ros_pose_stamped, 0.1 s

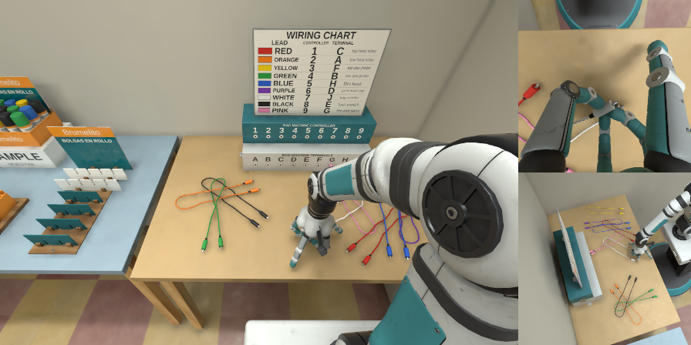R 404 29 882, 0 0 -100, 82 57 0, 12, tips 0 -14 132, 94 -30 143, 8 11 132, -8 11 132, -99 -32 141. Base. Head 0 45. Camera 22 187 1557, 71 0 -71, 0 -100 0
pose: {position: {x: 0.4038, y: 0.0287, z: 0.8820}, orientation: {x: 0.465, y: 0.885, z: 0.001, w: 0.002}}
gripper: {position: 0.0117}
thumb: {thumb_x: 0.0000, thumb_y: -0.0141, thumb_z: 0.1321}
index: {index_x: 0.0943, index_y: -0.0305, index_z: 0.1434}
middle: {middle_x: 0.0078, middle_y: 0.0113, middle_z: 0.1320}
ring: {ring_x: -0.0080, ring_y: 0.0110, ring_z: 0.1319}
little: {little_x: -0.0986, little_y: -0.0321, little_z: 0.1409}
base: {forward: 0.0000, left: 0.0000, turn_left: 0.000}
head: {pan: 0.001, tilt: 0.785}

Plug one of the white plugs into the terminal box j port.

pose: {position: {x: 0.4065, y: 0.0304, z: 0.8845}, orientation: {x: 0.571, y: 0.821, z: 0.001, w: 0.002}}
gripper: {position: 0.0000}
thumb: {thumb_x: 0.0000, thumb_y: -0.0086, thumb_z: 0.1282}
index: {index_x: 0.0949, index_y: -0.0306, index_z: 0.1429}
middle: {middle_x: 0.0062, middle_y: 0.0075, middle_z: 0.1295}
ring: {ring_x: -0.0061, ring_y: 0.0069, ring_z: 0.1290}
little: {little_x: -0.0999, little_y: -0.0324, little_z: 0.1404}
base: {forward: 0.0001, left: 0.0000, turn_left: 0.000}
